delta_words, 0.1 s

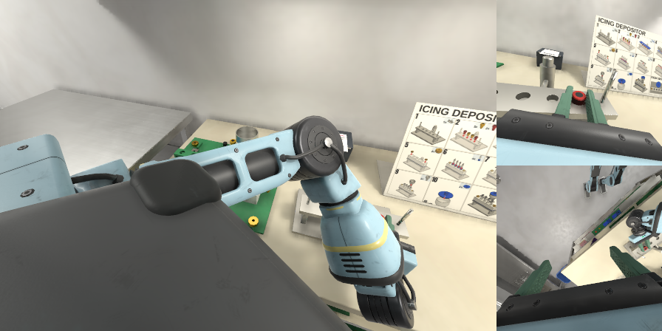R 425 105 -124, 0 100 0, -67 0 75, 110. L 336 446 285, 44 10 89, 90 1 -44, 25. Base. Head 48 43. Camera 1410, 0 68 74, 100 0 0

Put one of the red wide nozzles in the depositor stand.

R right 0 L down 1 open 15 B500500500 E500500
